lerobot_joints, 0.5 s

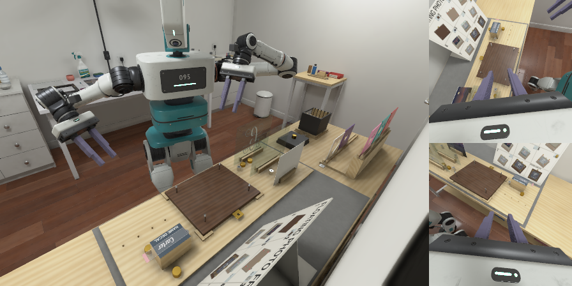R joints -48 52 68 134 -77 76 -29, 334 -357 184, 54 46 -71, 65 -76 0, 40. L joints 99 54 -62 133 -79 82 32, 373 92 311, 36 -45 -82, -78 -62 0, 41. Torso joints 343. Base. Camera 1017 -295 626, -75 39 -53, 44 90 3
{"right_j1.pos": -48.0, "right_j2.pos": 51.8, "right_j3.pos": 67.6, "right_j4.pos": 134.0, "right_j5.pos": -77.5, "right_j6.pos": 76.4, "right_j7.pos": -29.0, "right_grip.pos": 31, "left_j1.pos": 99.1, "left_j2.pos": 54.0, "left_j3.pos": -61.8, "left_j4.pos": 132.6, "left_j5.pos": -79.4, "left_j6.pos": 81.7, "left_j7.pos": 31.8, "left_grip.pos": 32, "t1.pos": 342.7, "forward.pos": 0.0, "left.pos": 0.0, "turn_left.pos": 0.0}

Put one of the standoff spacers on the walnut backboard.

{"right_j1.pos": -48.0, "right_j2.pos": 51.6, "right_j3.pos": 67.8, "right_j4.pos": 134.1, "right_j5.pos": -77.5, "right_j6.pos": 76.5, "right_j7.pos": -29.0, "right_grip.pos": 31, "left_j1.pos": 99.1, "left_j2.pos": 53.9, "left_j3.pos": -61.8, "left_j4.pos": 132.5, "left_j5.pos": -79.4, "left_j6.pos": 81.7, "left_j7.pos": 31.8, "left_grip.pos": 32, "t1.pos": 342.7, "forward.pos": 23.8, "left.pos": 2.4, "turn_left.pos": 13.0}
